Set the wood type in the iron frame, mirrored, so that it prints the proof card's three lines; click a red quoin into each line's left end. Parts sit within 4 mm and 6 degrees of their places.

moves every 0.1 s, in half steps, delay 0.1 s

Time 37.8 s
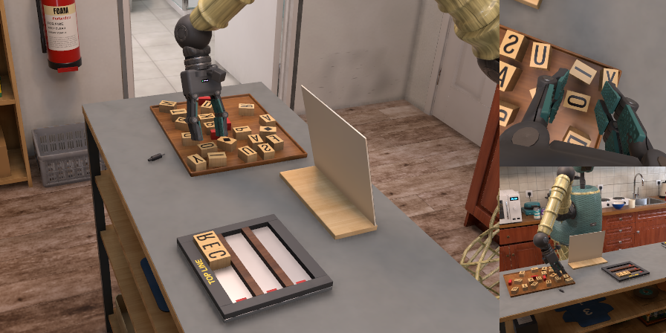C530 R485666577519590462410500456050e557533566

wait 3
R502498498
hold
R502498498
hold
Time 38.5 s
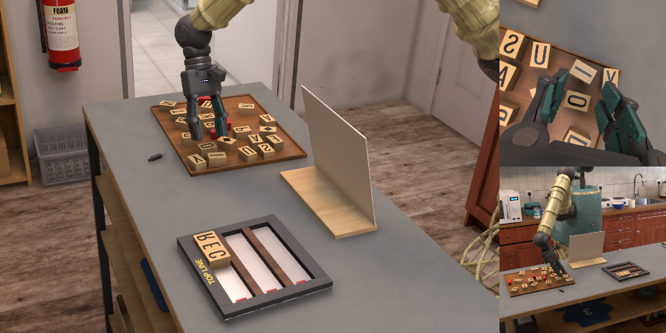C530 R485666577519591462410500456050e557533565

hold
R500510498
R502522498500498502500
R502524500
R500520500500500500500
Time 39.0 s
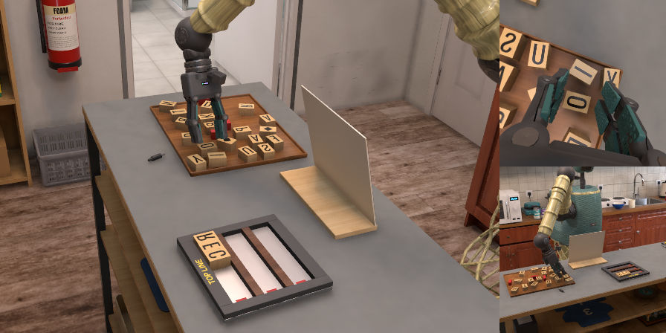C530 R485668577519591462411500455050e556534566

R500516500
R502512500
R502506500
hold
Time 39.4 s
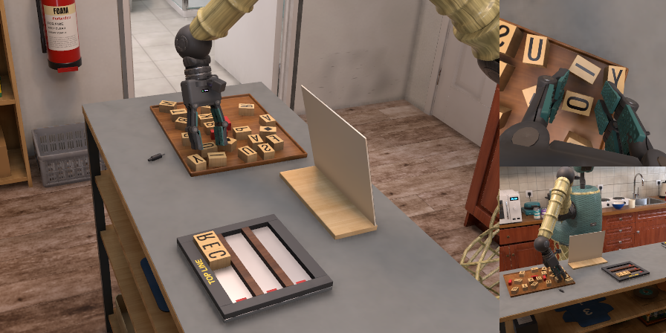C530 R485672577519591462411500455050e554536566

hold
R500498498500500500481
R502498500
hold
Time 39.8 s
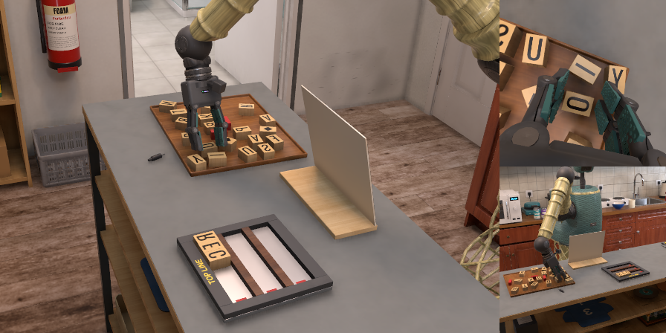C530 R485672577519591462411500455050e554536566

hold
hold
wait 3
R502480500
R502462496
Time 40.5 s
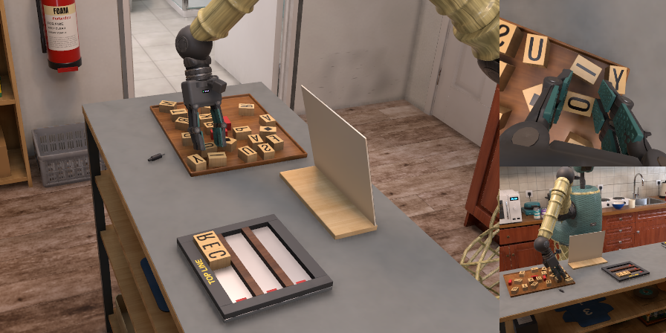C530 R486672577519591462411500455041e554536566

R504450481
R507450465e527476467
R510458435502500498500
R513472406502500496500
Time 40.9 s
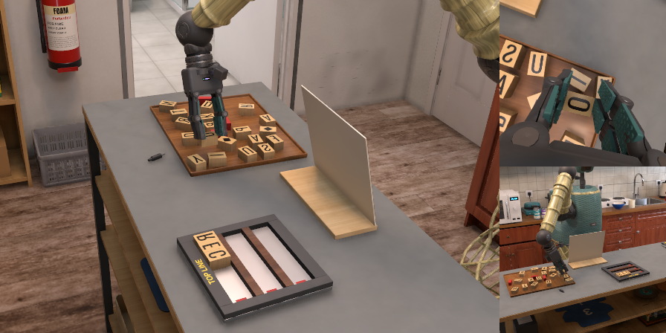C530 R486662572519591462411500455041e559530563

R515488386502500496500
R518496378502500496500e527500425
R520500373e529504423
R517498372502500498500e529506427
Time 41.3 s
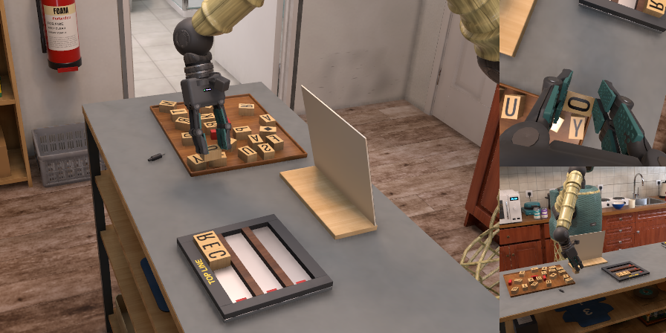C530 R490659547522591464411503455041e565529548

R518498374502500496500e529508431
R517498372e527512431
R518500374500500496500e528514433
R518500374e528516437
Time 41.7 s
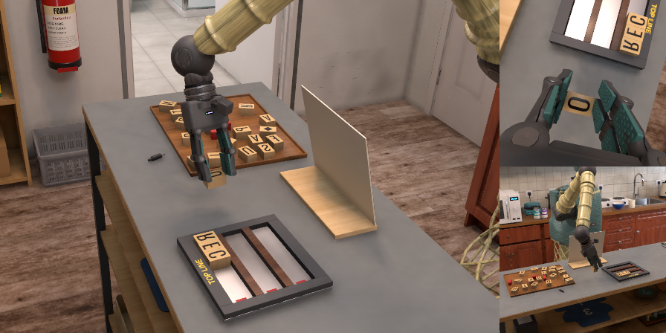C530 R493659519524591465411506455041e571531532

R519498371502500496500
R520498373
R518502374500502498500
R516506376500502498500e523530444
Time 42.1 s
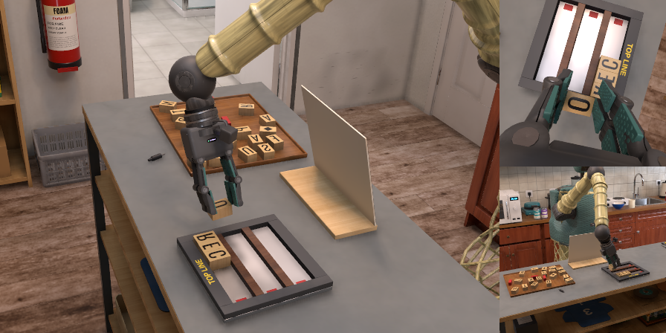C530 R497659491526591467411509455041e577535518

R515510386502500496500e510526463
R514514402e494520484
R509514433e493514493
R504514461e497514490
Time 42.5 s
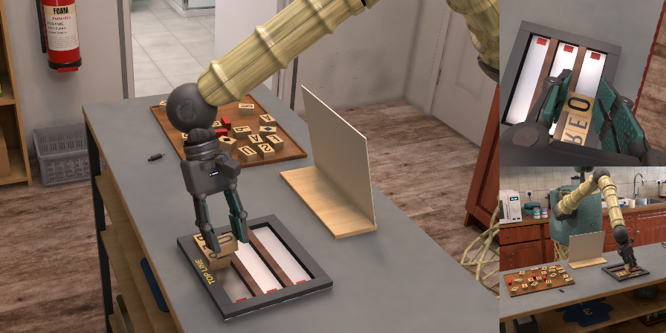C530 R500662468528590468411512455041e580541509

R502508484
R502502496
hold
hold
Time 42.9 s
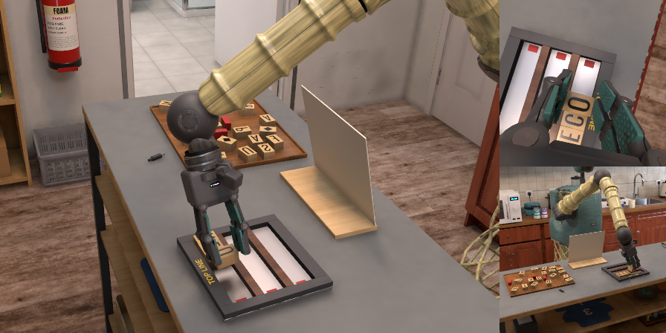C530 R501664464528590467411512456041e580542508

hold
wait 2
R500500502
hold
hold
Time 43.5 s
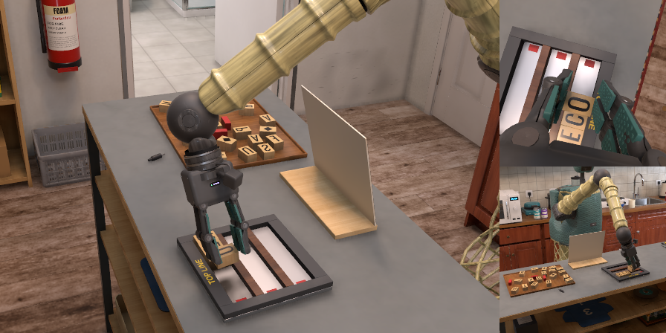C530 R501664464528590467411511456041e579542508

R500500500
hold
R500502500
R500506500
R500510500
R500510500
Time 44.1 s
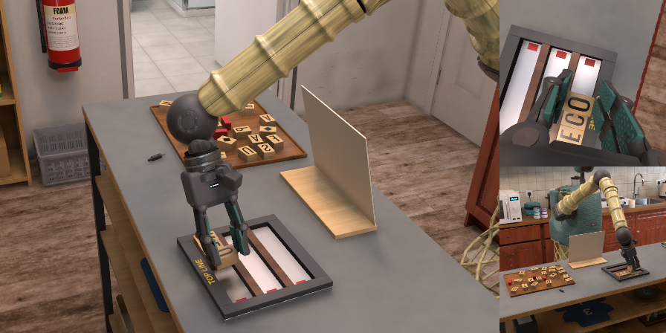C530 R500665464528590467411512455041e579543508

R500510500
R500510500
R500510500
R500510498
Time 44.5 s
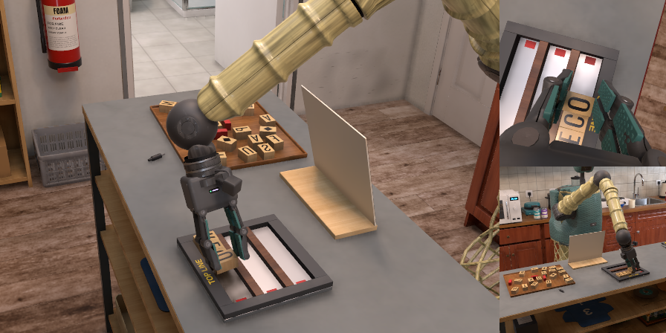C530 R500667464528590467411512455041e578544508

R498506498
R496502496
R498504498497500506500
R502506502493500513500
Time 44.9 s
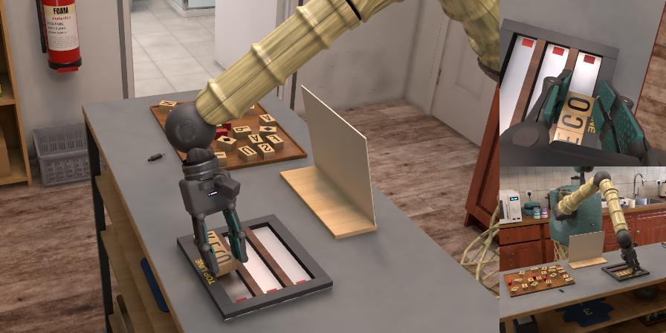C530 R500668464528590467411512455041e577545508

R502508502491500515500
R502510504495500513500
R501510506497500508500
R501508506
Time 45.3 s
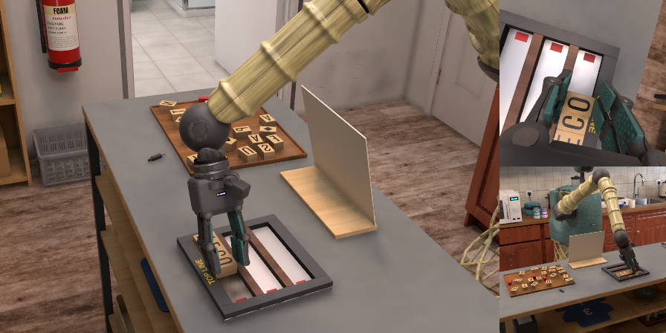C530 R501670465519591463411501455041e579541509

R500504504500500500510
R500502502500500500504
hold
hold
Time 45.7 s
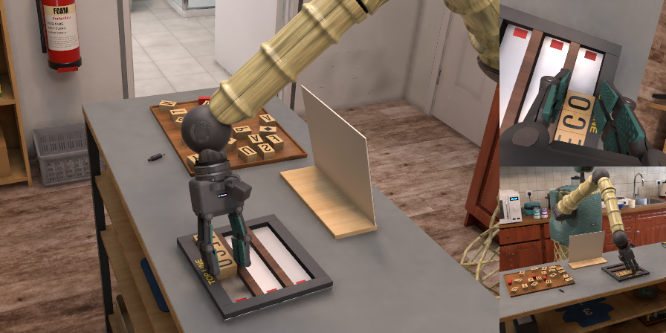C530 R501671465519591462411500455045e578541510

hold
hold
R500484498
R500470502
R499462514500494500500
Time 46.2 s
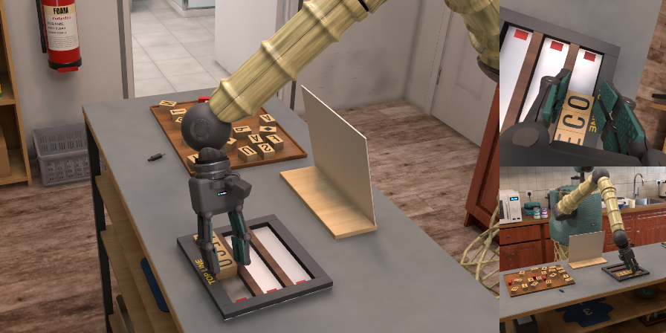C530 R500669465519591462411500455045e579540510

R495462533500484500507e501484514
R488472561502470500500
R485482588502460500500
R481490608500452498500
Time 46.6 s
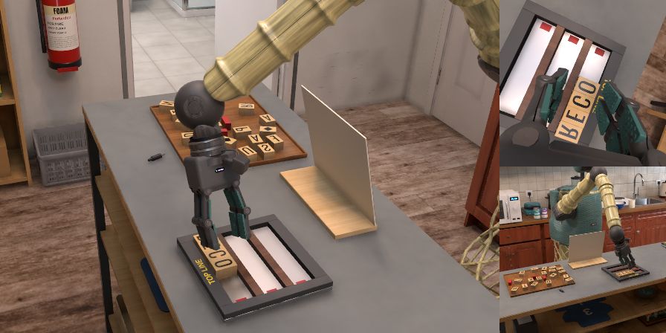C530 R499662475524591466419500441052e579537514

R480496619500446498500
R478500623500444500500e455506555
R478500623500442500500e461508550
R476500623502442500500e463508550
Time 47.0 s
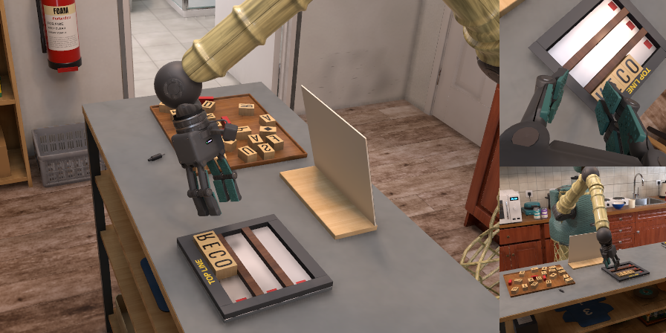C530 R494662501536591477448499415052e570536527

R474500625502444500500e465508550
R474502627502444500500e468506547
R474500625502442500500e470506547
R474500623502442500500e474504547
